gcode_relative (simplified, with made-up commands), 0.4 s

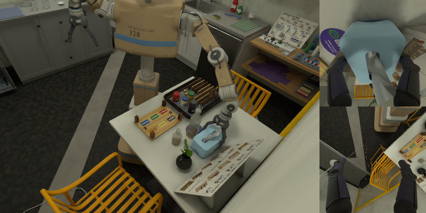R 337 -278 1406, 0 0 -100, 0 100 0, 126, tips 0 -74 146, 0 74 147. L 496 499 1017, 18 -17 -97, 67 75 -1, 110, tips 0 64 146, 0 -63 147. Base. Camera 1228 248 1947, -69 -7 -72, -17 98 6

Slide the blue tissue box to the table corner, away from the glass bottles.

T1 G91 G1 X0.2 Y-0.4 Z-0.1
T2 G91 G1 X-25.2 Y17.3 Z0.7 A-0.4 B-0.3 C2.2 S93.2
T2 M100 (thumb) 0.0 0.1 2.5
T2 M100 (index) 0.0 8.6 2.6
